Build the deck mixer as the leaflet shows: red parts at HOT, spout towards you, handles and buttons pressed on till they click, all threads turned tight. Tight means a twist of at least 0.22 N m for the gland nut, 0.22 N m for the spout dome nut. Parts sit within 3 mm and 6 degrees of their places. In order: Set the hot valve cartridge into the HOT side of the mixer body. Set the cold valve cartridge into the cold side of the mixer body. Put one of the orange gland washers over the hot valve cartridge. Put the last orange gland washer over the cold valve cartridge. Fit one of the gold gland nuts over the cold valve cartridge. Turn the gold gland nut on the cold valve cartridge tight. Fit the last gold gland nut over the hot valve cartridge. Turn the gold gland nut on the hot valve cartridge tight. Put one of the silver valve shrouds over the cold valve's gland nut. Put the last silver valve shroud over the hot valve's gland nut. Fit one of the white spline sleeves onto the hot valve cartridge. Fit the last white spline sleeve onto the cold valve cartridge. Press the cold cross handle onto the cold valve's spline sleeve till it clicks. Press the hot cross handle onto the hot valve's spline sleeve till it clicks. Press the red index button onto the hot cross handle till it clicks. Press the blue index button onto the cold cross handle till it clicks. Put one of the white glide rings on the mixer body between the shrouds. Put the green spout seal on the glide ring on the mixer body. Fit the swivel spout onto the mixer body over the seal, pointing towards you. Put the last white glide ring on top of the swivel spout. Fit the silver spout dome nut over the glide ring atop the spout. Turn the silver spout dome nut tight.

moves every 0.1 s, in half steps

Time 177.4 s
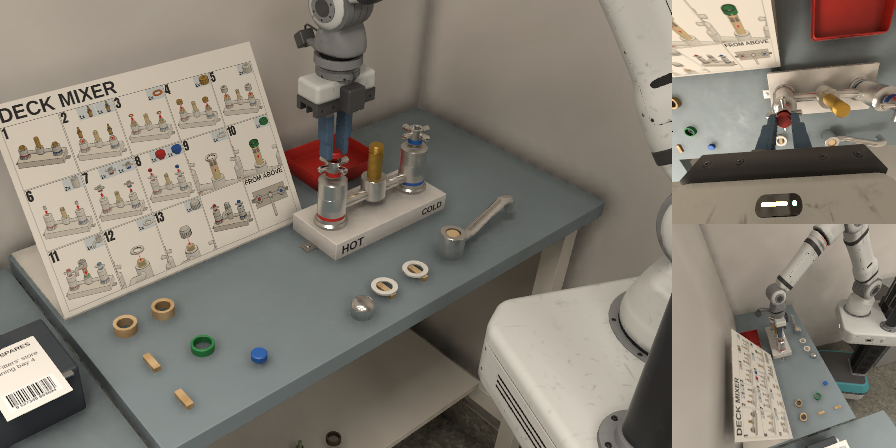C535 R507647501500600500576500565020e564532452

R500514500
R500516500
R500516500
R500522500
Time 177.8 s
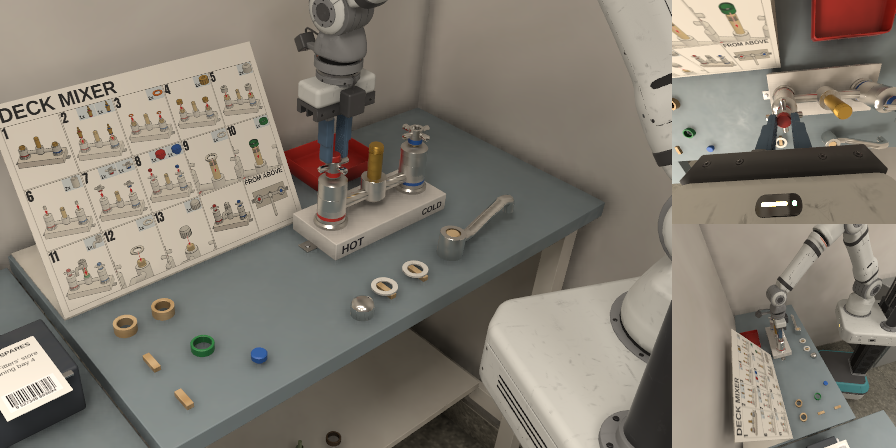C535 R507648501499600501576500565020e563533453

R500526500
R500528500
R500530500
hold
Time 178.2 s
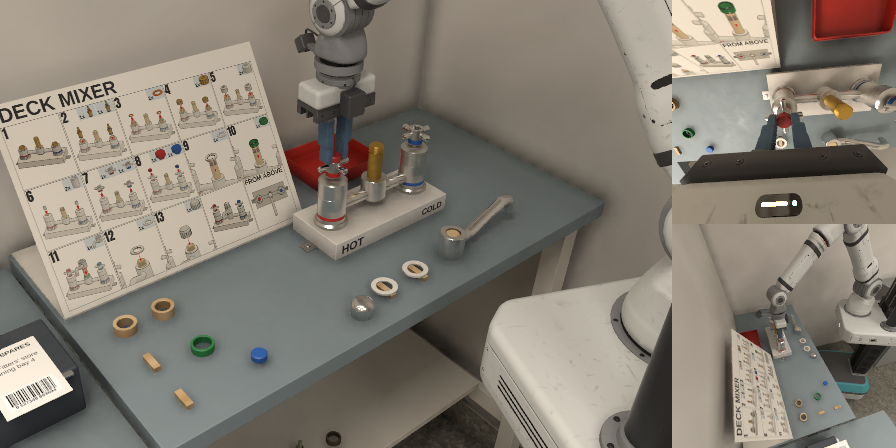C535 R507649501499600501576500565020e563533453

hold
hold
R500512500
R500498500
R500496500
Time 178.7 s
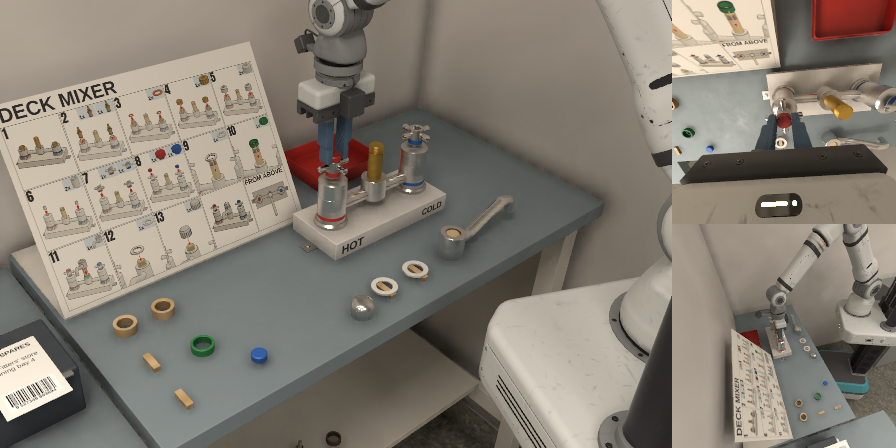C535 R507649501500600501576500565020e563533453

hold
R500494500
hold
R500494500498500500510
hold
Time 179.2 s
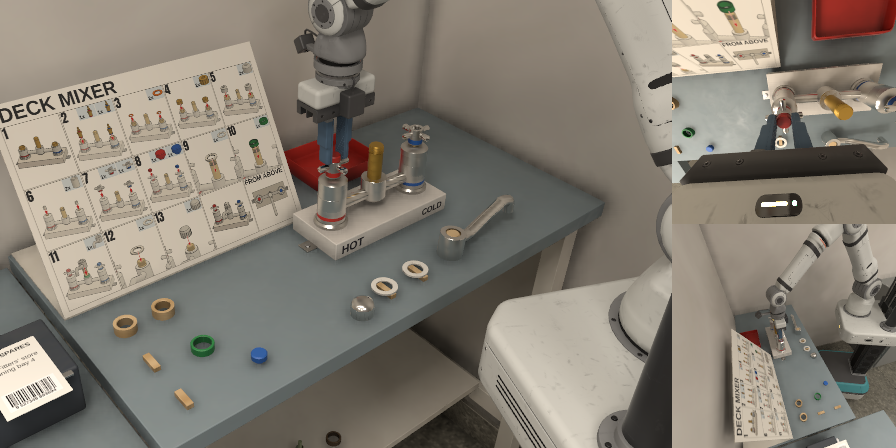C535 R507648501500600500576500566025e563533453

R500494500500500500500
R500500498
R500502498
hold
hold
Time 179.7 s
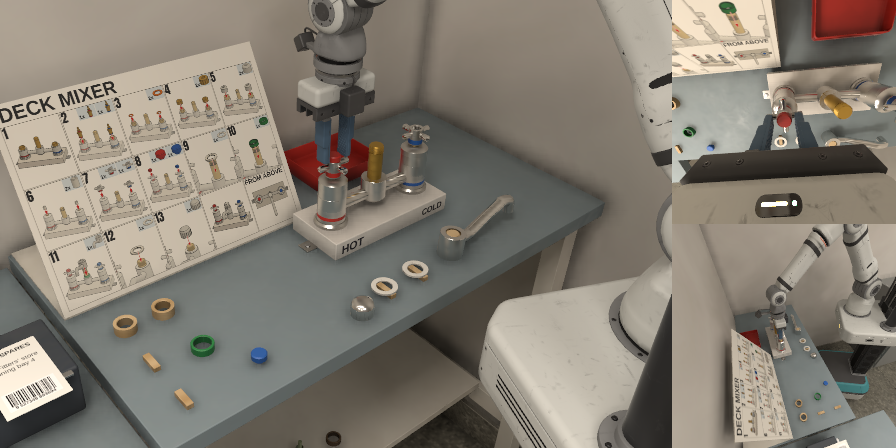C535 R507648501500600500576500565030e564533453

R498480491500500500506
R493462478
R484470447
R476498422
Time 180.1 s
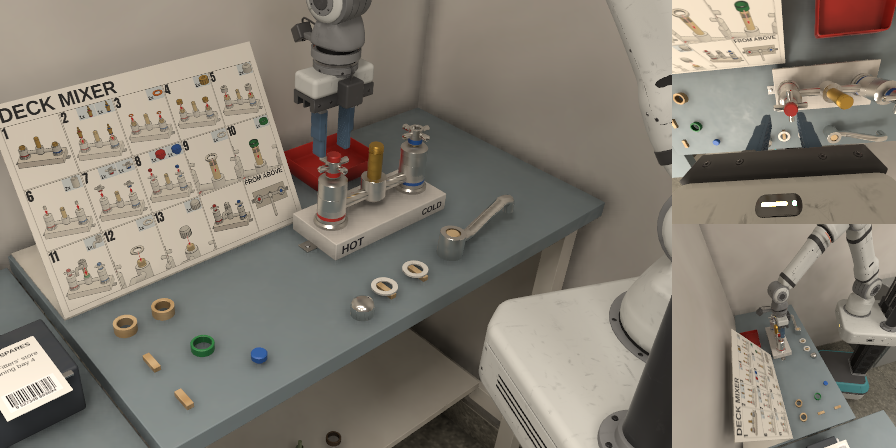C535 R506643498500600500576500565036e565530449

R471522408
R473536409
R475544409
R472550413
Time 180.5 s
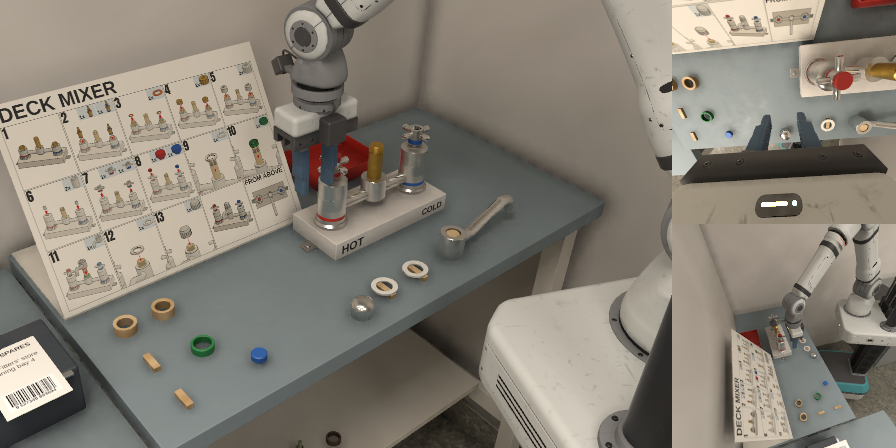C535 R500650477500600500576500566036e561530441

R472552413
R474552413
R474550413
R474552413
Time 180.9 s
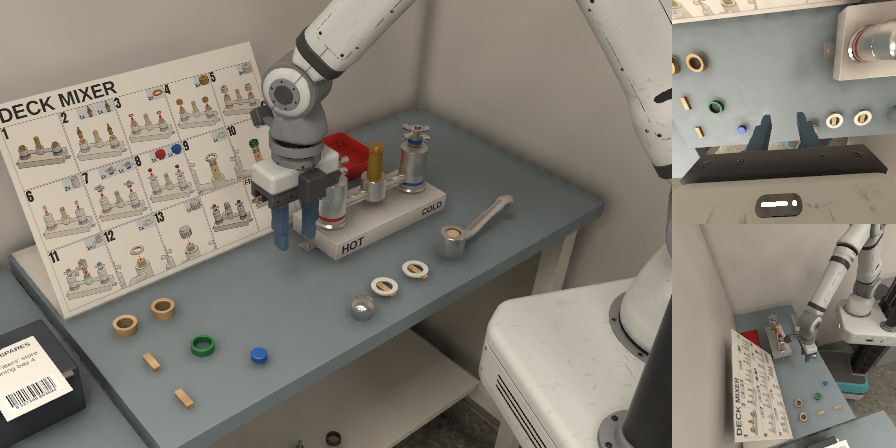C535 R494661458500600500576500566036e553533435

R474552413
R474552413
R474550415500500500500
R474548420
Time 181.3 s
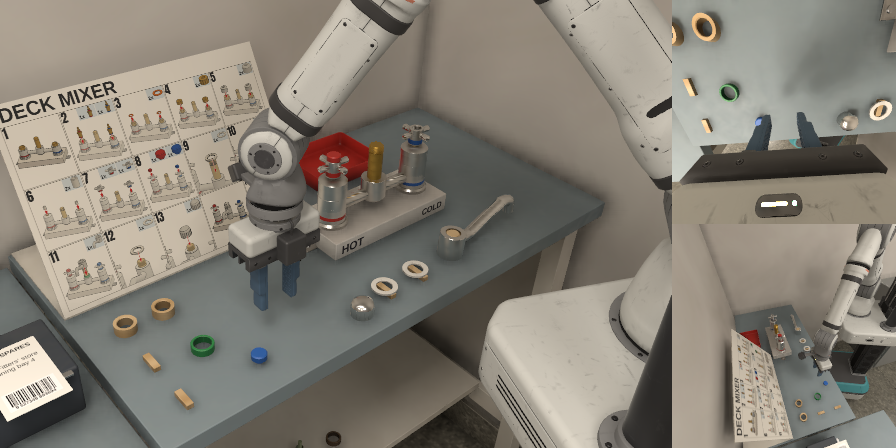C535 R488672440500600500576500566036e544539428

R479540433
R484532447
R491518469
hold
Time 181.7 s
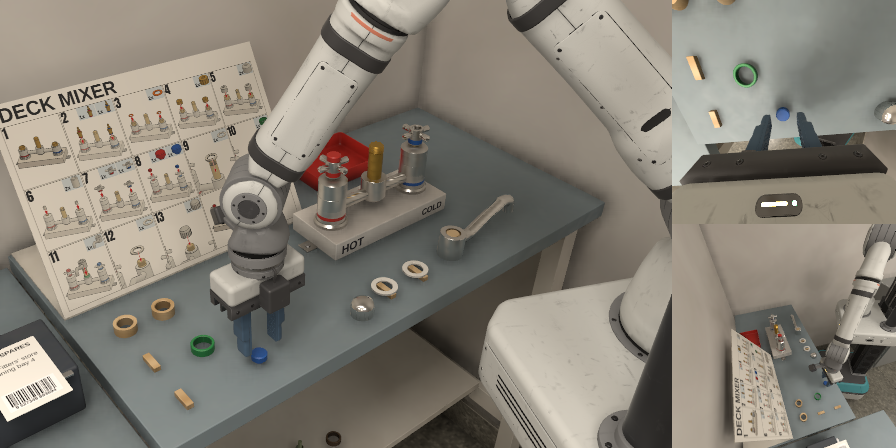C535 R485678429500600500576500566036e538544422

hold
hold
hold
R500510502
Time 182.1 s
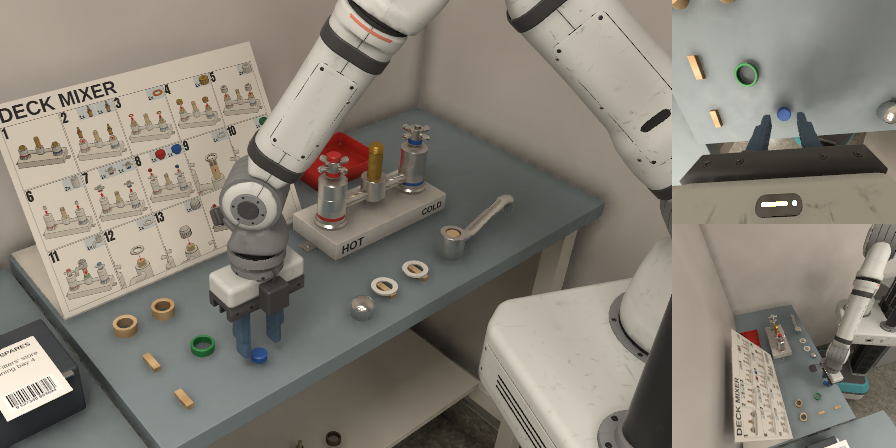C535 R484679429500600500576500566036e538544422

R500520502
R500524500
R500520500
R500510500
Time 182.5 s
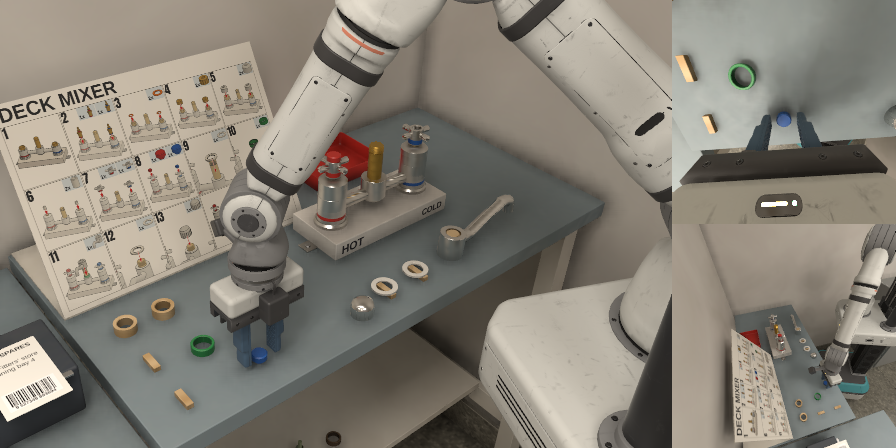C535 R484683429500600500576500566036e535546422

hold
R500500500
hold
R500500500500500500476
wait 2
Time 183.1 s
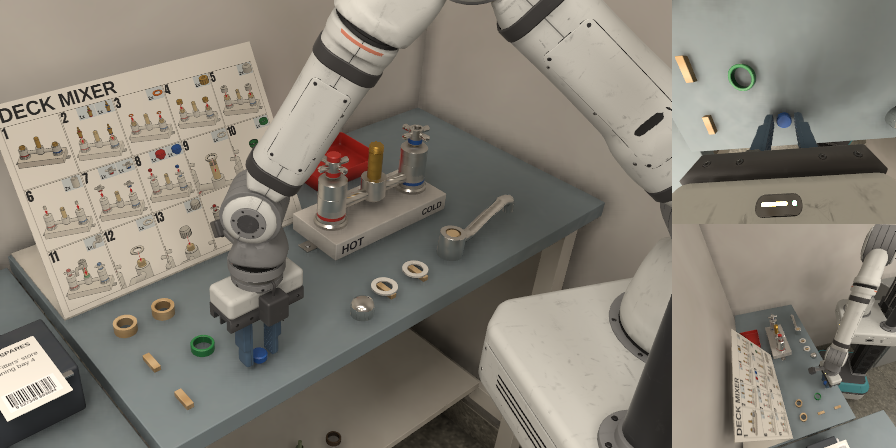C535 R484683429500600500576500566025e535547422

hold
hold
hold
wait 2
R504484507
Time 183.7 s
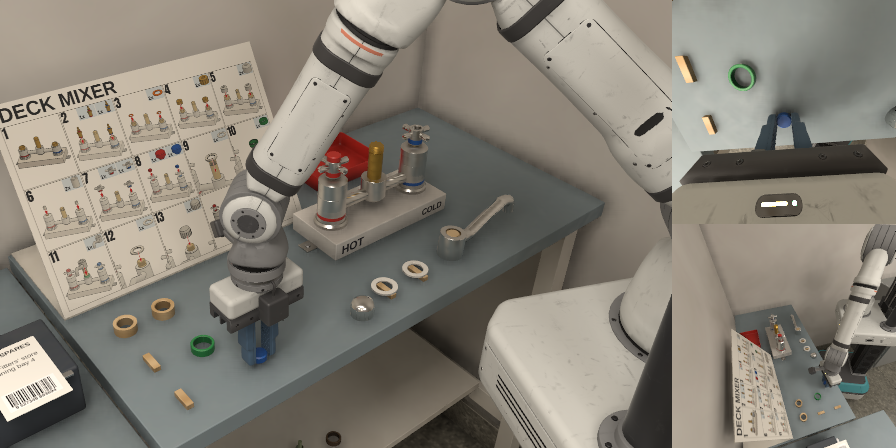C535 R484683429500600500576500566020e535547422

R510466517
R523460539
R535464560
R543462576
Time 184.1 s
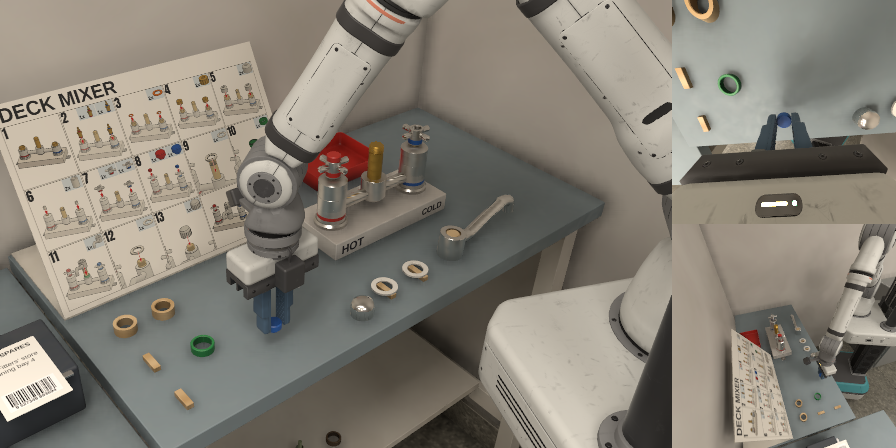C535 R490675438500600500576500566020e541541426

R547460586
R550458591
R552460591
R552458591
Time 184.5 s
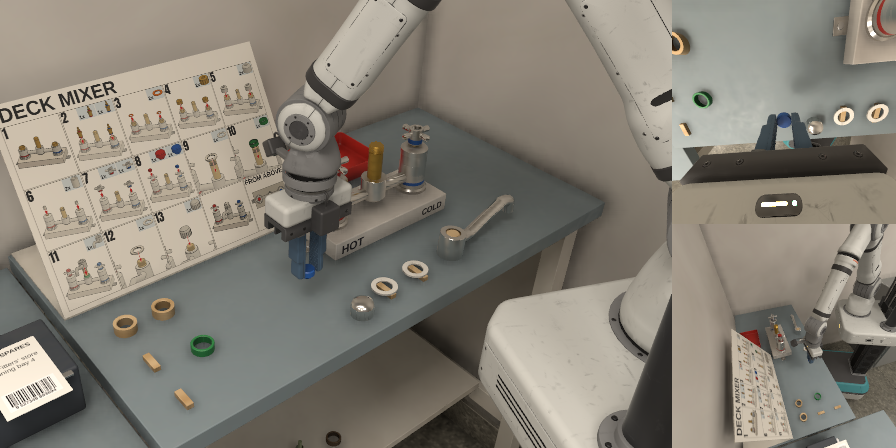C535 R500667457500600500576500565020e551534435

R552458591
R550458591
R550460591
R550460591
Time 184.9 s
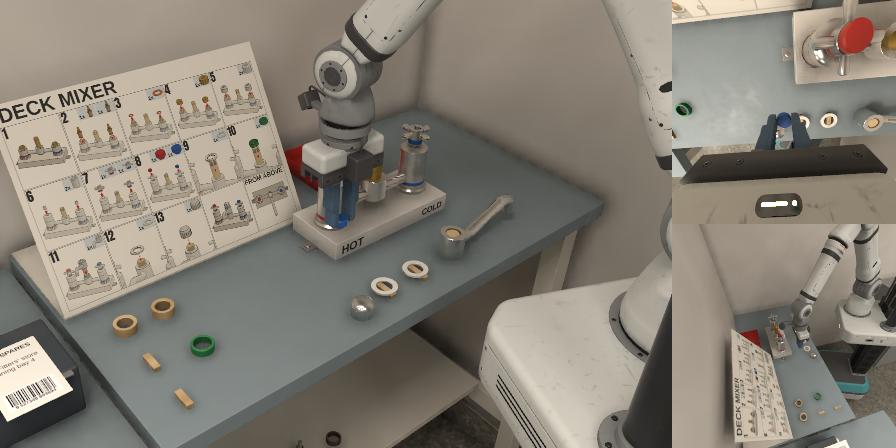C535 R511658476500600500576500566020e562530442

R550458591
R550458591
R550460591
R550460591500500500500
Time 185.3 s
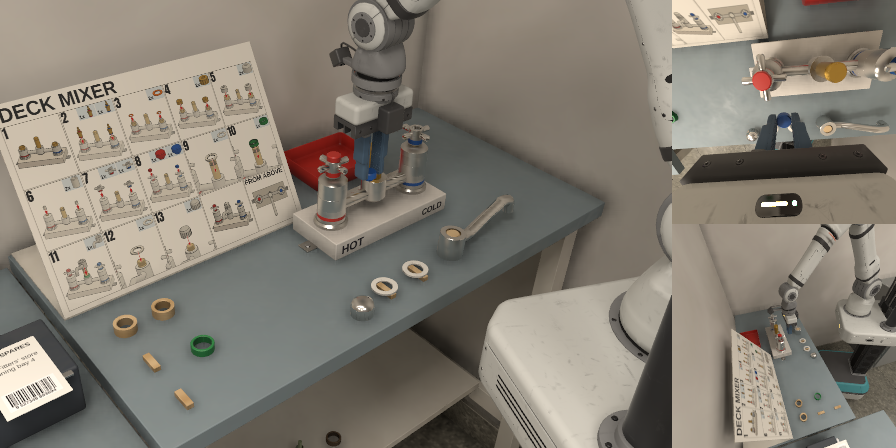C535 R522649495500600500576500566020e571527448

R550460591
R549466592
R551474593
R551482593
